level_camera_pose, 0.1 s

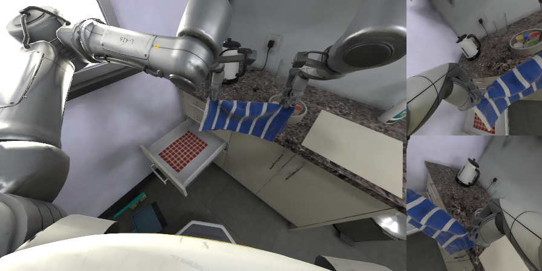R 261 264 353, 0 100 0, 17 0 99, 0, tips 17 40 134, 25 53 135, 6 52 136, -11 52 132. L 37 266 390, 0 100 0, -16 0 -99, 0, tips 17 -41 134, 25 -53 135, 7 -52 136, -11 -52 132. Base. Camera 1379, 0 77 63, 100 0 0
R565566338500600500517500599000t500500500i500500500m500500500r500500500 L509566347500600500484500401000t500500500i500500500m500500500r500500500 B500500500

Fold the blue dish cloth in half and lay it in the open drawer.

R565568338t501514495i497491496m500495497 L509568347500600500484500401000t501486495i498509496m499506497
